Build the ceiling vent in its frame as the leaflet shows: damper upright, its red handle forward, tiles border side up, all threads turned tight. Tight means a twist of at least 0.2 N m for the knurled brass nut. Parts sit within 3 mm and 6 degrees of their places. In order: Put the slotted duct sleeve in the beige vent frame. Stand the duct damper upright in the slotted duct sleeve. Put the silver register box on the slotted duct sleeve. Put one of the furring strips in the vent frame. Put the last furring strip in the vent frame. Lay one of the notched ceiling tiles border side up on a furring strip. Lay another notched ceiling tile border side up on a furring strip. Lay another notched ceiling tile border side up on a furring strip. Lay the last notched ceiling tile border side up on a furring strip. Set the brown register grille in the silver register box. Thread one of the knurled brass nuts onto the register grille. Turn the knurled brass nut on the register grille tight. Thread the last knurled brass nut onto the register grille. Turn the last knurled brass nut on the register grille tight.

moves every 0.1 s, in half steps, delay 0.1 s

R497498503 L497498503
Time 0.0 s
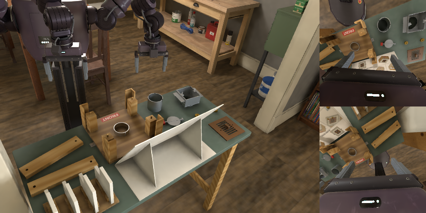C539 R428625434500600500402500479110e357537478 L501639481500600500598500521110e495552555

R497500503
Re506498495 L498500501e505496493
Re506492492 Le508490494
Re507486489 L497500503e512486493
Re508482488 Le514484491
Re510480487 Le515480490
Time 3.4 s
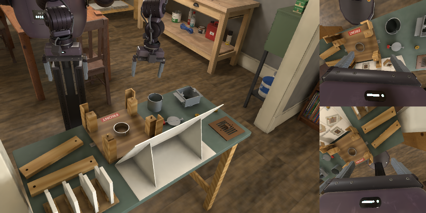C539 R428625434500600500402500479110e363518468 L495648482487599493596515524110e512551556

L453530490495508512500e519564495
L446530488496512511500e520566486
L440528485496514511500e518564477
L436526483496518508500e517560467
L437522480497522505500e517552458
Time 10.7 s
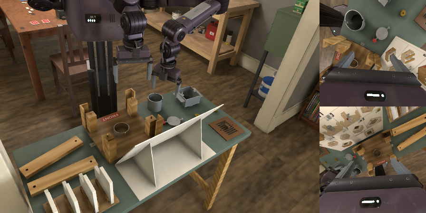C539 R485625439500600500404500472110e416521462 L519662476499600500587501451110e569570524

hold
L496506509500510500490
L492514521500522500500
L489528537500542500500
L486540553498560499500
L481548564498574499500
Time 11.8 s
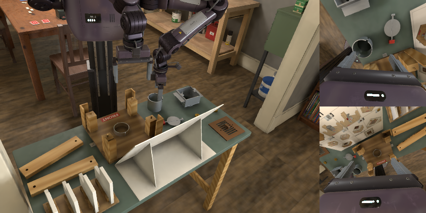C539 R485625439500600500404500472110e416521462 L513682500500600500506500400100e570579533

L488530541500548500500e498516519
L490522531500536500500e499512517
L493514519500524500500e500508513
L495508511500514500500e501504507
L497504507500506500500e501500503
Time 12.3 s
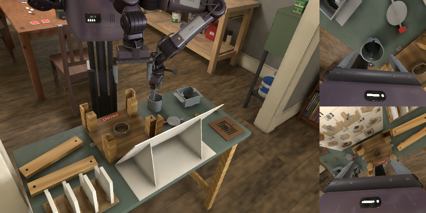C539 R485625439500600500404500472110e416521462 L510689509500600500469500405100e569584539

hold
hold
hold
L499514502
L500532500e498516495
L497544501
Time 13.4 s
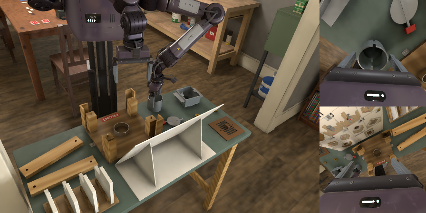C539 R485625439500600500404500472110e416521462 L510702509500600500468500405100e568589534

L499498502
hold
L497500501500502500470
hold
hold
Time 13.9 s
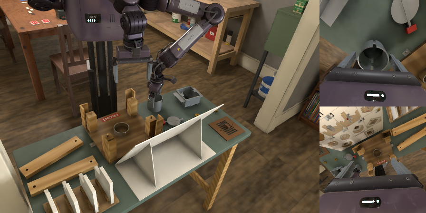C539 R485625439500600500404500472110e416521462 L510702509500600500467500406100e568589534

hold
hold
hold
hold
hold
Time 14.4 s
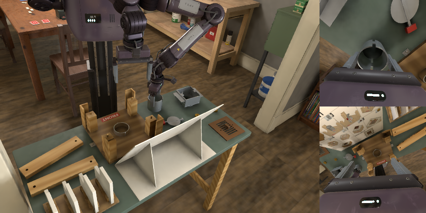C539 R485625439500600500404500472110e416521462 L510702509500600500467500406081e568589535

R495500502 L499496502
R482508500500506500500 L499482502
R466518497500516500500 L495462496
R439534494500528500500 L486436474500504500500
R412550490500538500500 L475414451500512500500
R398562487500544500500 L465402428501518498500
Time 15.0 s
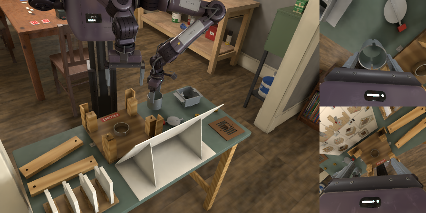C539 R473633438499600500400499492110e407523456 L508689503499600500463499407082e569586533

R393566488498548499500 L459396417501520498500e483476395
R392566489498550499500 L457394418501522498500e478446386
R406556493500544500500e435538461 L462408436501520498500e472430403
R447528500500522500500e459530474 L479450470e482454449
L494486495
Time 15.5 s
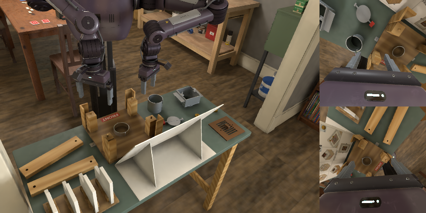C539 R448648434500600500405500530110e390530446 L499665484500600500449500414070e564574509

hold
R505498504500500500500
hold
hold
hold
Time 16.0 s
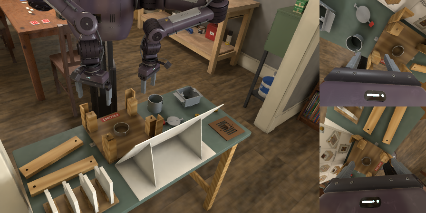C539 R449648434500600500405500530110e390531446 L500665485500600500449500414070e564574509

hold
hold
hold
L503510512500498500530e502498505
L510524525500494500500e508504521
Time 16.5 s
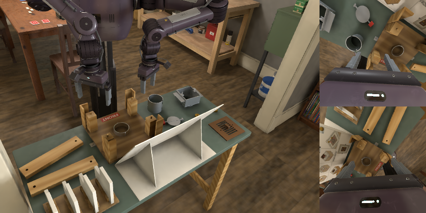C539 R449648434500600500405500530110e390530446 L500666485500600500449500414070e564574509

L521544541500488500500e517522543
L528562557500484500500e520534565
L530568563498482499500e521532574
L529564560498484499500e513528577
L524552549500486500500
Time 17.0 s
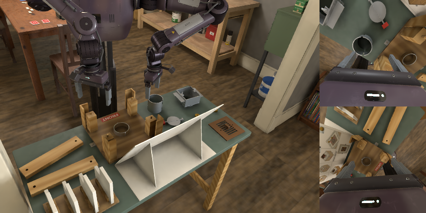C539 R449648435500600500405500530110e390530446 L507683500500600500462500408100e569582527

L518540537500488500500
L510526525e503510541
L506514516500496500500e500508529
hold
L499500502
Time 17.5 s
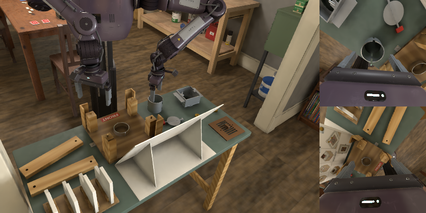C539 R449648434500600500405500530110e390531446 L511689506500600500468500405100e569584536

hold
hold
L496516503500504500500
L496532503500506500500
L498542504
L499546502498502499500
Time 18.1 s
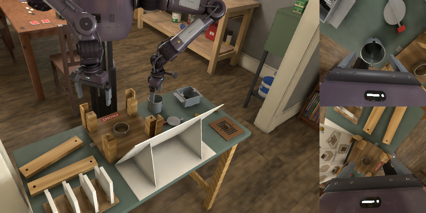C539 R449648434500600500405500530110e390530446 L511694506500600500466500406100e569586534

L497538501
L497524501
L499510502500500500500
hold
hold
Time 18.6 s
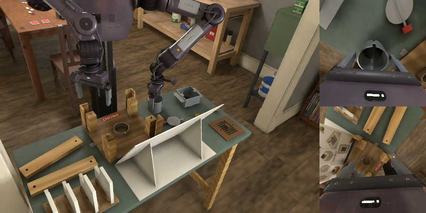C539 R449648434500600500405500530110e390530446 L511702506500600500465500406100e568589532

hold
hold
L497498501500500500470
hold
hold
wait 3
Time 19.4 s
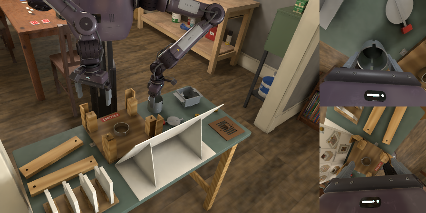C539 R449648434500600500405500530110e390530446 L511702506500600500465500406081e568589532

hold
hold
R488504501500504500500 L497490501
R476512500500510500500e476524485 L497474501
R455526497500520500500e450548470 L493450488500502500500
R428544493500532500500e424570464 L481424465500508500500
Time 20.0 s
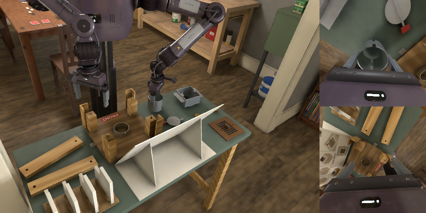C539 R444651434500600500407500538110e384536442 L510696505500600500464500407081e569587533

R408558488500542500500e402586469 L469406439500514500500
R398564487500546500500e389600483 L461398422501518498500
R399560488500544500500e392596500 L458396421501520498500e480464396
R411554492498540499500e409580515 L455394426501522498500e471436396
R427544495497534501500e429566520 L451404431500522500500e458410396
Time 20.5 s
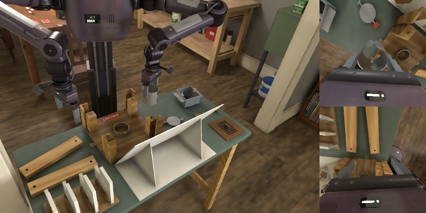C539 R420666430501600501428500569110e360556438 L502672487500600500451500413081e567581517

R444534498499526502500e447554519 L445424433500524500500e443406400
R459524498499520502500e464534516 L439458432500526500500e437440409
R474516499500512500500 L437502433500526500500e436486415
R487508500500506500500 L437540437499524502500e434520420
R496502500 L440568443499522502500e435536427
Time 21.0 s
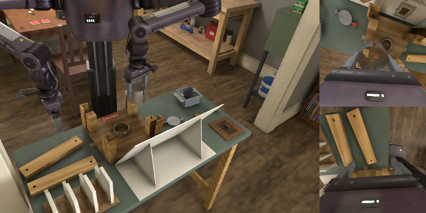C539 R408674429500600500443500582110e346568444 L486661468500600500432501427081e552564490

L447580453499520502500
R503498504 L453576463497516501500e446556455
L461562475497512501500e458554472
L473550487497510501500
L484542497497506501500
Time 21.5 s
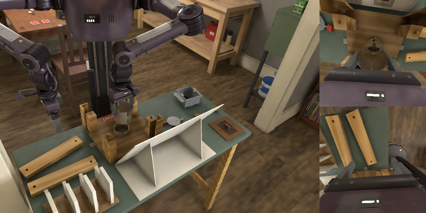C539 R408674428500600500443500582110e345568444 L472680456500600500421500439081e536576475

L493540506
L498534508
L502524505500500500500
L501514503
hold
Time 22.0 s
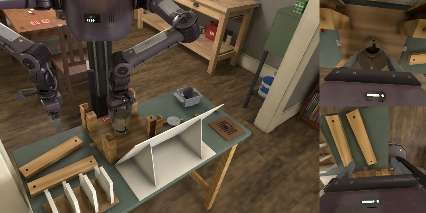C539 R408674429500600500443500582110e345568444 L471690456500600500420500440081e533583473

L501500503
hold
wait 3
R502498505 L505498503
R502496505
L503498504
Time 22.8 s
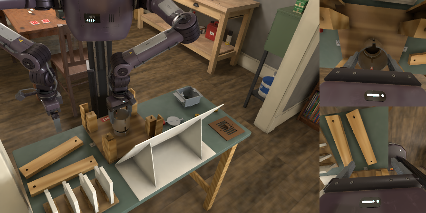C539 R408674429500600500443500582110e345568444 L471690456500600500420500440081e533583473

hold
hold
L501504503
L501510503500502500500
L501512503
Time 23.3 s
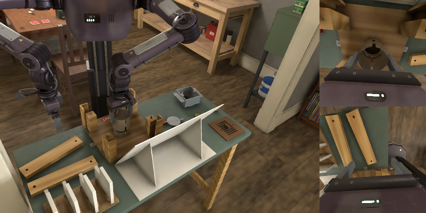C539 R408674429500600500443500582110e345568444 L471691457500600500419500441081e532584473

L501510503
hold
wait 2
L504500502
L504504502498500499500
L504506502
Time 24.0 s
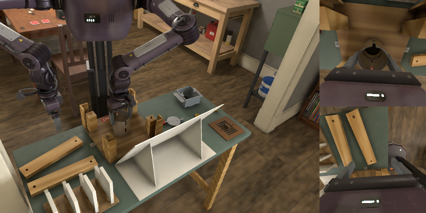C539 R408674429500600500443500582110e345568444 L471693456500600500419500441081e532585473

L502508501
L501510503
L501510503
L501508503
L501508503
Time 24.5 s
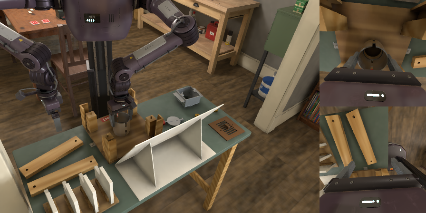C539 R408674429500600500443500582110e345568444 L471696456500600499419500441081e532587473

L501508503
L501508503
L501508503
L501510503
hold
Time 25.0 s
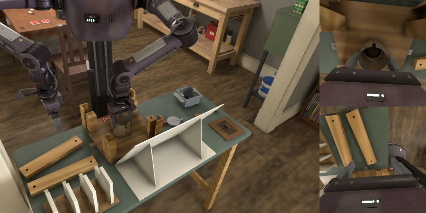C539 R408674429500600500443500582110e345568444 L471699456500600499419500441081e531589473

L501498503
hold
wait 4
L501498503499500502514
hold
hold
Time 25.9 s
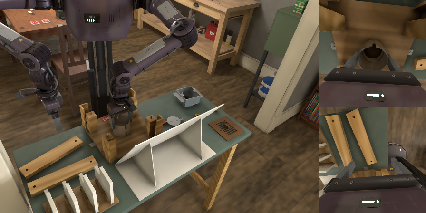C539 R408674429500600500443500582110e345568444 L471699456500600499419499441081e531589474

hold
hold
hold
hold
L501486503
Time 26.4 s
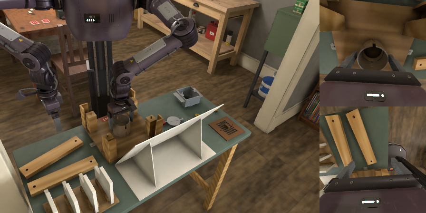C539 R408674429500600500443500582110e345568444 L471699456500600499419499441095e531589474

L503470504
L505446503500498500500
L513426506500494500500
L536428517500484500500
L566446529500472500500
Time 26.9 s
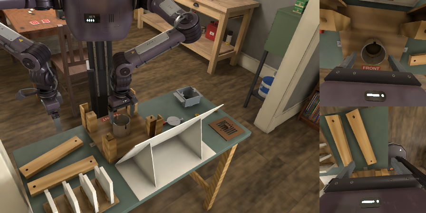C539 R408674429500600500443500582110e345568444 L474685457500600499421499438095e538580477

L591458536500462500500e582468565
L608466542500454500500e586470585
L611470545502450501500
L609472546502452501500
L599482542500452500500
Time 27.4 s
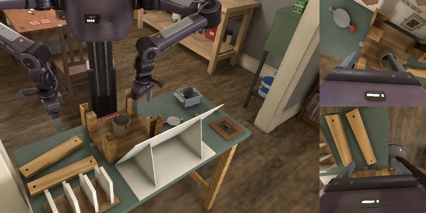C539 R408674429500600500443500582110e345568444 L500675468499600499452499412095e561574503

L589498537501452498500
L571516529503456499500
L551532519500460500500
L533548513500462500500e504512520
L520558509501464498500
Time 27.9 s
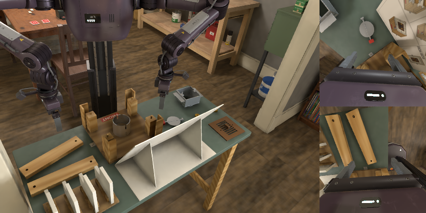C539 R408674429500600500443500582110e345568444 L519677476500600499490499401095e568576521

L509572504501466498500
L501582503500466500500
L499572502498470499500
L499558502498476499500
L498540504499484502500
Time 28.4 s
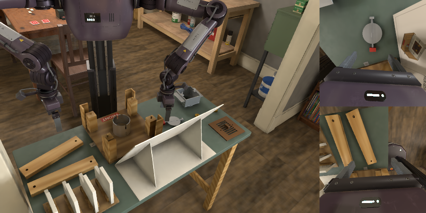C539 R408674429500600500443500582110e346568444 L522699477501600500525500403095e566585516

L498524504499490502500
L499510502500494500500
L500502500e497498488
hold
hold
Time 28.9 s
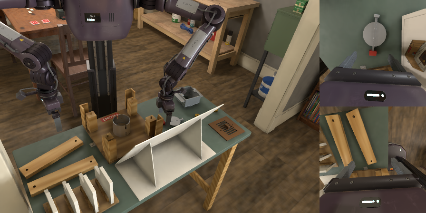C539 R408674429500600500443500582110e345568444 L522704477500600500532500405095e565586515

hold
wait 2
L496500503
hold
L499498502
hold
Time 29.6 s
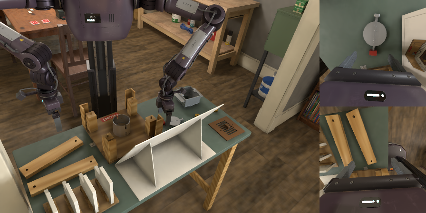C539 R408674429500600500443500582110e345568444 L522704477500600500532500405095e565586515

hold
L499500502500500500460
L499504502500500500460
L497506501500500500460
L497504501
L499504502
L499506502498500499460
